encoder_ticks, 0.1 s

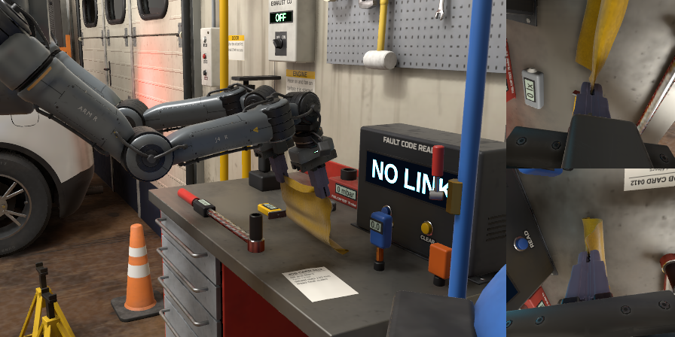R joints 43 -4 -4 64 -17 -89 -76, 700 -150 155, 29 5 -95, -94 -15 -30, 3. L joints 45 -8 -21 60 -27 -90 -31, 668 32 151, 29 6 -95, -94 -16 -30, 3. Torso joints 548. Base. Camera 180 -1297 493, 29 93 -22, 96 -29 0
2533,1997,2005,2772,1851,1035,1183,3,2562,1953,1808,2731,1738,1020,1697,3,548,0,0,2048

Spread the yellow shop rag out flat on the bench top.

2562,1998,1991,2779,1853,1098,1190,0,2599,1991,1761,2752,1748,1066,1707,6,548,0,0,2048
